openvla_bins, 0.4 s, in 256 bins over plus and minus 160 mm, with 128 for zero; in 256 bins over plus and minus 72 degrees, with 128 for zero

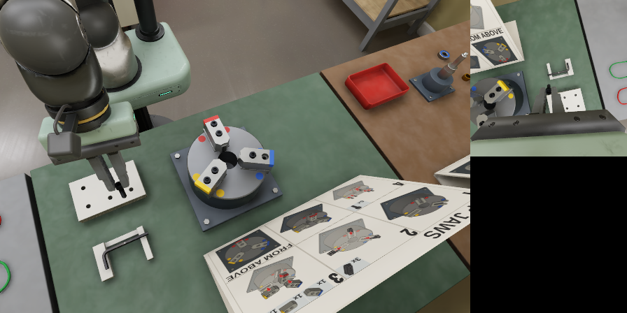R -187 37 444, 4 73 68, -95 25 -21, 11. Base. Camera 618, 9 -44 -89

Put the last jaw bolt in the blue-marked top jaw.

214 98 134 137 115 110 0 128 128 128
